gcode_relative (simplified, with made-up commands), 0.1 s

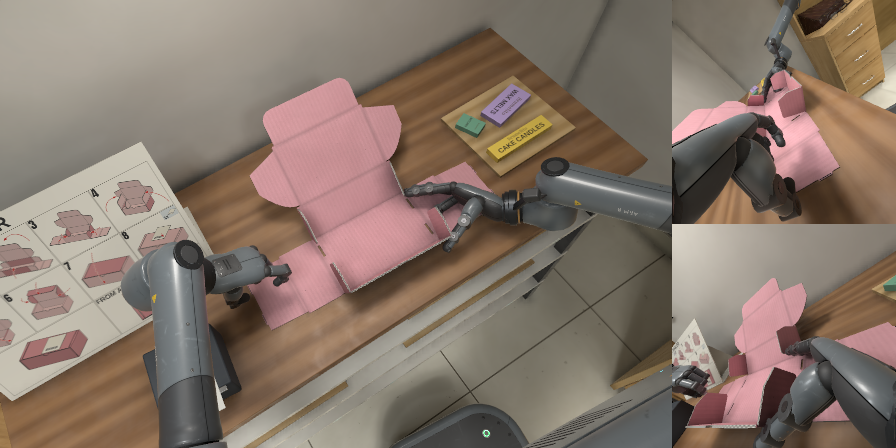R 507 -94 36, -6 96 -27, 99 3 -11, 96, tips 18 -16 121, 30 118 118, 6 137 115, -12 38 105. L 524 242 47, 2 -11 -99, -12 99 -11, 29, tips 17 -16 108, 27 -77 109, 6 -44 75, -13 -40 66. Base. Camera 158 202 858, 46 -15 -88, -43 -90 -7

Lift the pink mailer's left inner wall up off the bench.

T2 G91 G1 X0.0 Y0.3 Z-1.0 A0.0 B0.0 C0.0 S28.6
